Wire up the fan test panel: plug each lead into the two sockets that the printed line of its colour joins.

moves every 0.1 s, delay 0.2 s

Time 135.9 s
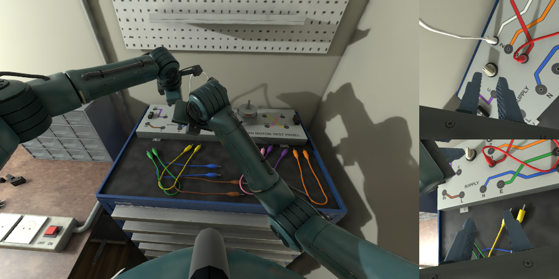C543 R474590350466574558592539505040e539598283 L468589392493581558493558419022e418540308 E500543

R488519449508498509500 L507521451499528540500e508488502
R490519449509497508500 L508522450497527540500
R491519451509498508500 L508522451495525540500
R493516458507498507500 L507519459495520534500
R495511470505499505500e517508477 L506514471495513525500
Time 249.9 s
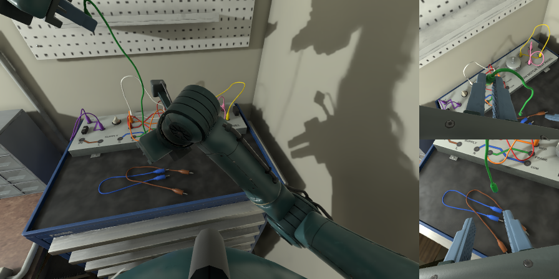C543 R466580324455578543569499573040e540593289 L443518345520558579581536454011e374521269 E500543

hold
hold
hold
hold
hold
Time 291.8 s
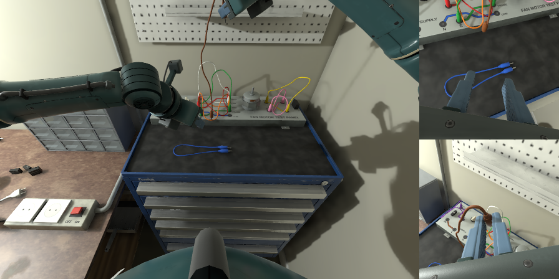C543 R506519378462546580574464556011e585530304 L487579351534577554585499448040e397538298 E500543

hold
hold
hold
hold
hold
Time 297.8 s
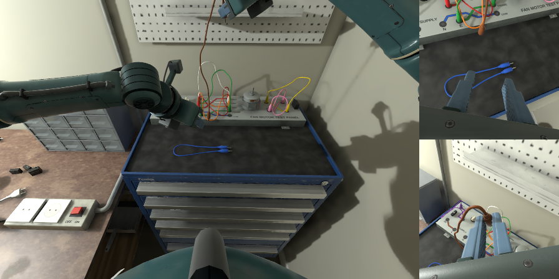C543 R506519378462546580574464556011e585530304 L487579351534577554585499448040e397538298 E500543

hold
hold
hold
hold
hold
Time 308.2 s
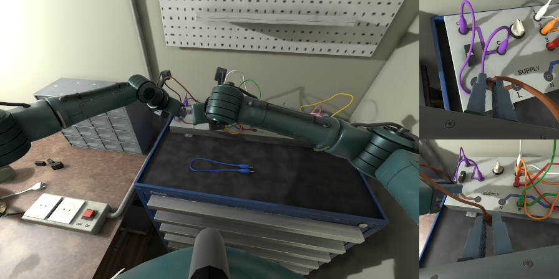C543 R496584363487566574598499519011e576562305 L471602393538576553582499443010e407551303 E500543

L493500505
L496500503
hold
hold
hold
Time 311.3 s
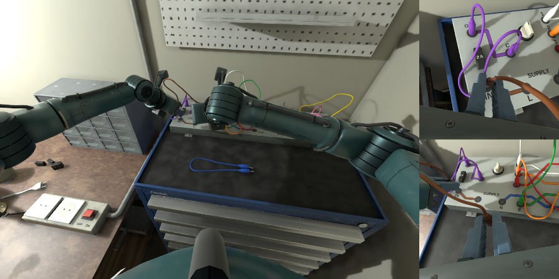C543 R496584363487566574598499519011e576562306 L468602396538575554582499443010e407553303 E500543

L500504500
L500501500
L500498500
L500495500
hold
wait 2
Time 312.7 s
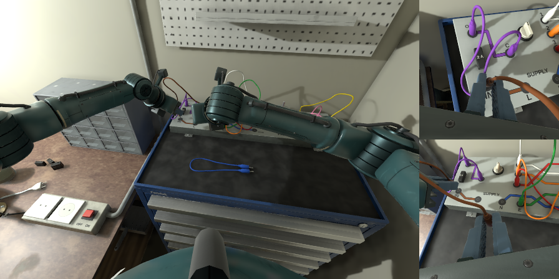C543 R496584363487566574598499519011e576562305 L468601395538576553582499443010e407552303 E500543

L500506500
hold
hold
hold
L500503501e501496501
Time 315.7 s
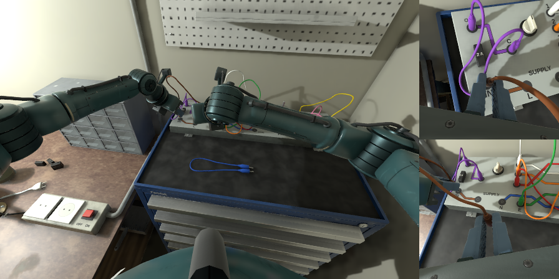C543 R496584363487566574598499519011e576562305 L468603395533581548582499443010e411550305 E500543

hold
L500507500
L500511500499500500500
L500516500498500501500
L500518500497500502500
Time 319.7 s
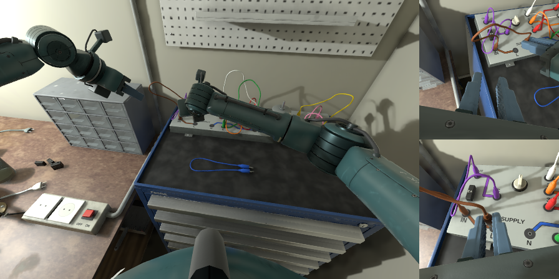C543 R483597386486566573598499520011e556564308 L444568369539576552581499441022e378537281 E500543

hold
hold
hold
hold
hold
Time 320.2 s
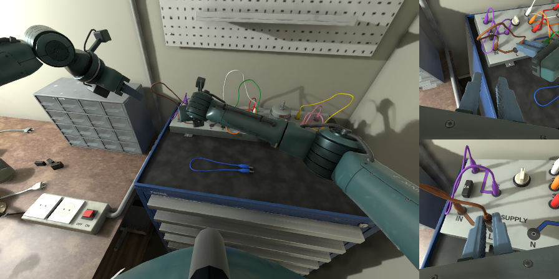C543 R483600386486566574598499520011e556565307 L444568369539576552581499441022e378537281 E500543

hold
L501501500
hold
hold
hold
R500501500
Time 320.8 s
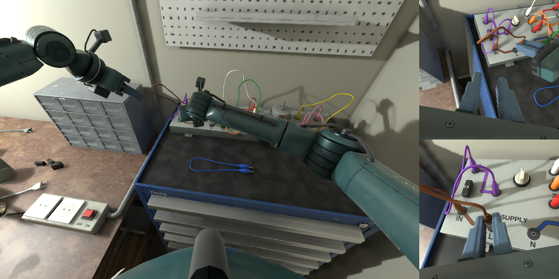C543 R483600386486566574598499520011e556565307 L444569369539576552581499441022e378537281 E500543

R500503500
R500505500
R500505500
R500506500
R500506500
R499506500
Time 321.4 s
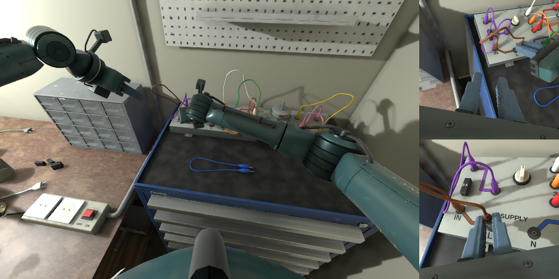C543 R483602386486566574598499520011e556566307 L444569369539576552581499441022e378537281 E500543

R500505500
hold
R500503500
hold
hold
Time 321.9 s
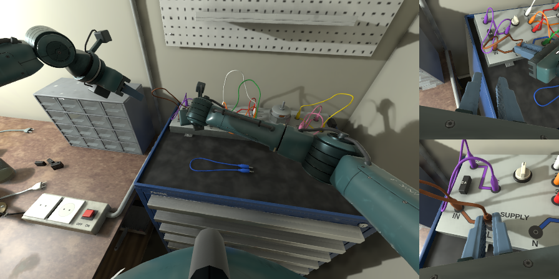C543 R483604386486566574598499520011e556567307 L444569369539576552581499441022e378537281 E500543

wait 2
R500506500
R500511500
R500515500498500500500
R500517500497500500500
R500519500496500499500
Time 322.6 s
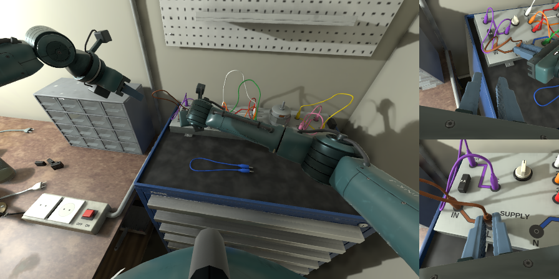C543 R483605387486565574598499520011e555568307 L444569369539576552581499441022e378537281 E500543

R500518500
R500514499
R500511500
R500505500498500500500
R500500500499500500500
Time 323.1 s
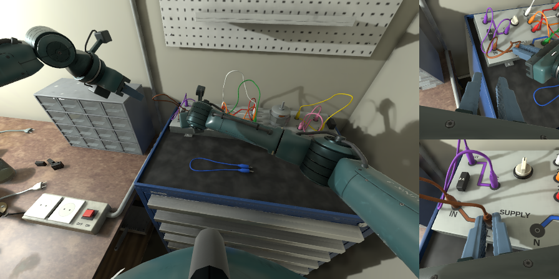C543 R483606387486566574598499520011e555569307 L444569369539576552581499441022e378537281 E500543

R500498500
hold
hold
R500498500500500500513 L500500499500500500518
hold
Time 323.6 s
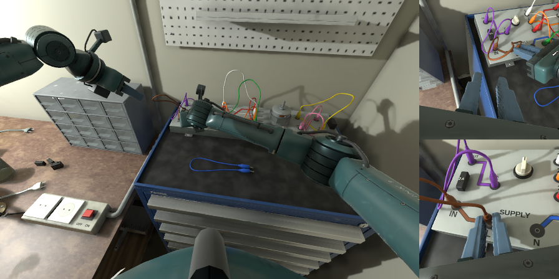C543 R483606386486567573598499520011e555568306 L444569369539576552581499441022e378537281 E500543

L500500500
hold
hold
hold
R500499498e502497501 L500500499
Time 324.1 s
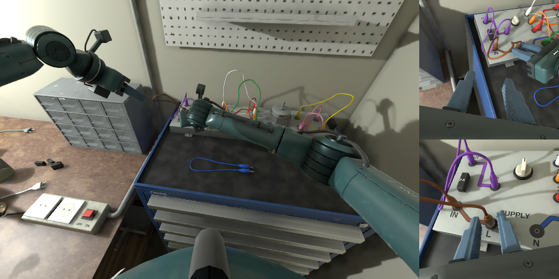C543 R483605386486566573598499520024e555568306 L444569369539576552581499441040e378537281 E500543

R501495494e506496501 L499499498
R502487489e510496501 L498498497
R504481484e514495501 L498496496
R505479480501496497500 L499495494
R507484480502491493500 L501495492
R508493481503483486500 L503495490500501500500
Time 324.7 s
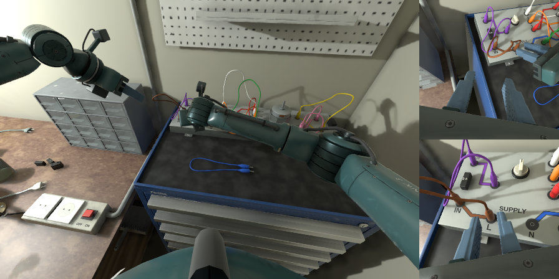C543 R484599381486566574598498520024e561565307 L444567368539576552581499441040e377536279 E500543

R510503483505474479500 L504495488500502501500
R512509484507468475500 L506495486
R513513485509466473500e529484497 L507496485500501501500
R513513486510466473500e524481498 L507496485500502501500
R513513485509467473500 L506497485
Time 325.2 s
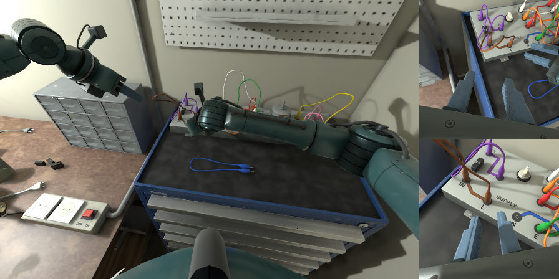C543 R489599372477566572575466556024e575560306 L446565362539576551580500440040e376535277 E500543

R513512484504473474500 L506500486500502501500
R513509484498482474500 L506502487
R514507483492491474500 L505505489500501500500
R515505481487498474500 L504508490499502500500
R516503481484502474500 L504510490
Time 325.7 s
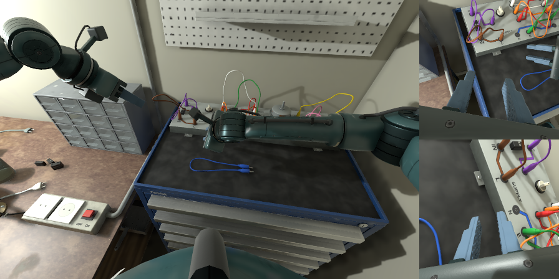C543 R497605364478574564519439577024e579549307 L449565354539577550578501437040e374535275 E500543

R516502481483503474500 L505510490
R516502480483504474500 L505510490500501501500
R516501480484504474500 L504509490500502501500
R516500480484503475500e466491504 L504509491e499503498
R516499480483503475500 L504509491499502500500e498502497
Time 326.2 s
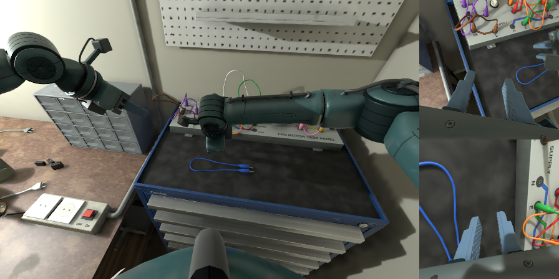C543 R506606352523590537496463593024e564541311 L452570348540578549576502435040e373537273 E500543

R516498480483503475500 L505509491
R515498481484503476500e466496499 L504509491500501501500
R512498484487502480500e469492498 L503508492500501501500
R508498489491502486500e475492498 L502505494
R505499494494501492500e485494498 L502503497
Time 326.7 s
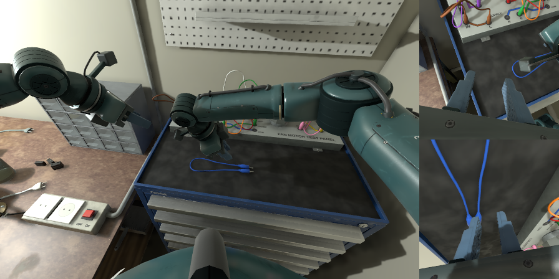C543 R513605343559580512491492599024e547538311 L453574344540578547575502433040e372538272 E500543

L501501499
hold
R500499500 L500499500
hold
R502501500500501500500
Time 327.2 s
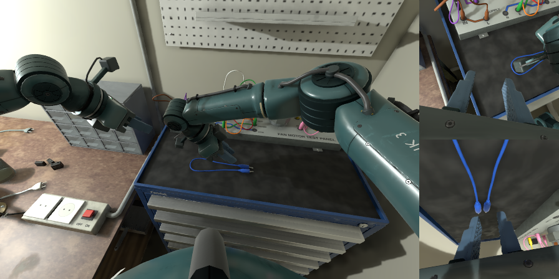C543 R515604341567574506492500600024e543536310 L454576343540578547574502433040e372538272 E500543

R507503499500502500500
R515505498500504500500
R522507497500506500500
R528509497500508500500
R532511496500509500500
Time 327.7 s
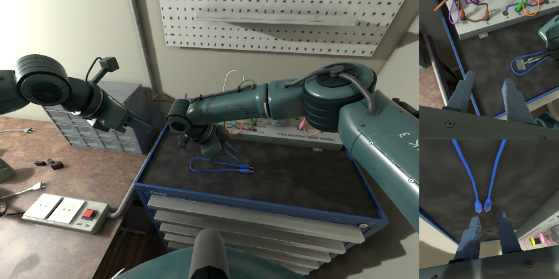C543 R519606340567574503496500600024e548537311 L454576343540578547574502433040e372538272 E500543

R531511496500508500500
R526511497500507500500e520501499
R518511498500505500500
R509510499
R501508500500501500500
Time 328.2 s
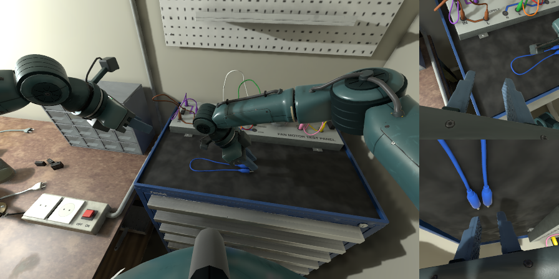C543 R534611338567574494510500600024e559539311 L454575343540578547574502433040e372538272 E500543

R494505502
R489503502
R487501502
R487500503
R487500503
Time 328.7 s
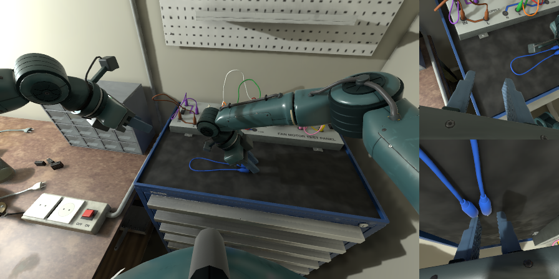C543 R533614339566574493511500599024e556541311 L454575343540578547574502433040e372538272 E500543

R488501503
R489502502
R492502502
R495502501
R498502501
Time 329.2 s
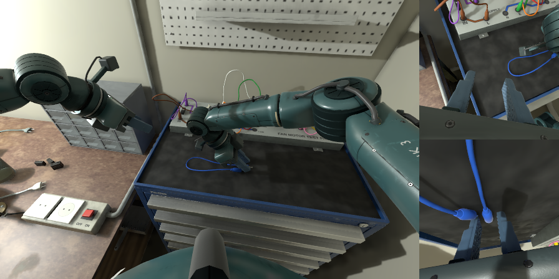C543 R526615340567574493511500599024e550543311 L454575343540578547574502433040e372538272 E500543

hold
hold
R500501500500500500476
hold
hold
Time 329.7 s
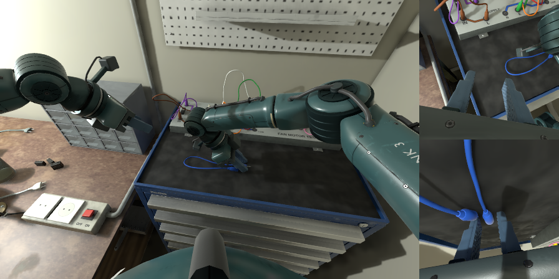C543 R526615340567574493511500599023e549543311 L454575343540578547574502433040e372538272 E500543

R500501500
hold
hold
hold
hold
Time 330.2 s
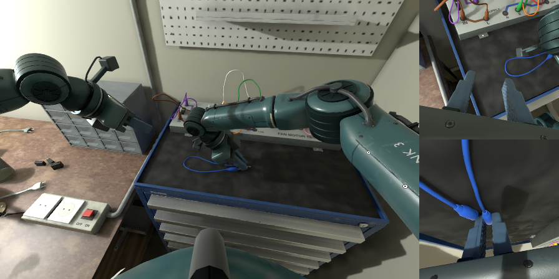C543 R525615340567574493511500599010e549543311 L454575343540578547574502433040e372538272 E500543

R500496500
R499491500
R498481501502500501500
R496473502504501503500e507479500 L501500500
R495465505509502506500 L503500499
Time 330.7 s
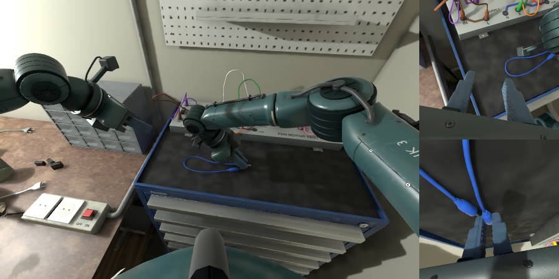C543 R525610341566575494511498599010e550541311 L454575343540578547574502433040e372538272 E500543

R494461508514503509500 L505500499
R492458509518505512500 L506501499
R491457510520506514500 L507501499
R491456511520506516500e525469492 L507501498
R491456512520505516500 L507501499500500499500
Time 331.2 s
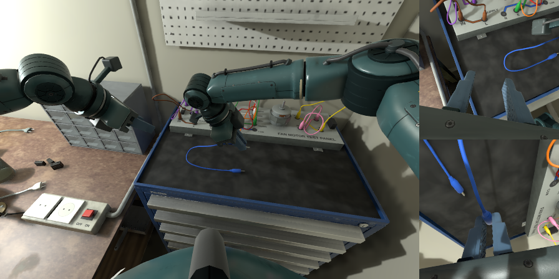C543 R521591344552585511520475595010e560526310 L456575343540578547574502433040e373538273 E500543

R491456511519505517500 L507501499
R491456511519506517500 L507501499
R490455511519506518500 L510501498
R490454511518506518500 L512502498
R490454510517506519500e518484488 L516503497500500499500
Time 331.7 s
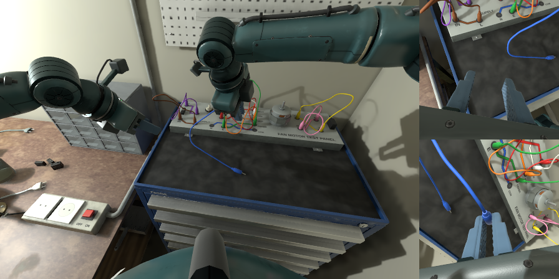C543 R516565351524588541543452577010e573514304 L461576342541578547574501433040e375539276 E500543

R490454509517507519500e516485488 L519503497
R489453509517506520500e515488489 L520502497500500499500
R489453509516506520500e514491490 L520502496
R489453509516505521500e513493491 L521503496501499499500
R489453509515505521500 L521503497
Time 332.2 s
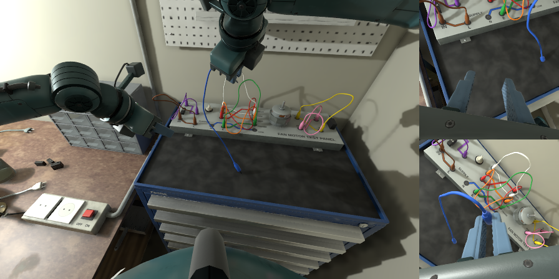C543 R510540356501576565568452555010e581507299 L471578340542578547574500433040e379539282 E500543

R490454508514504520500 L520503497500500499500
R491458507513503519500 L518502497500500499500
R493468505510502515500 L513502498500500499500
R496479504506501510500 L509501499
R498489502503501505500
